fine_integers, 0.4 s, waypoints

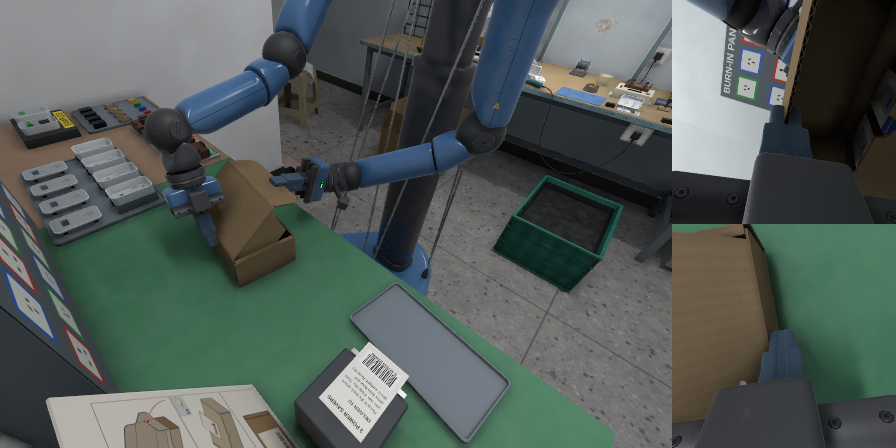R 606 25 69, 1 34 -94, 100 -1 0, 0. L 446 30 149, 97 -2 26, 26 0 -97, 2. Base. Camera 708 524 542, -49 -55 -67, -78 62 6
60634,2453,6918,-20383,-20281,-3653,0,44636,2994,14950,-10079,10243,-13344,165,0,0,0

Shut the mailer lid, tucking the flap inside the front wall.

60512,2366,6944,-20398,-20217,-3589,0,44989,2986,14518,-9450,9535,-13593,1266,-7,24,1
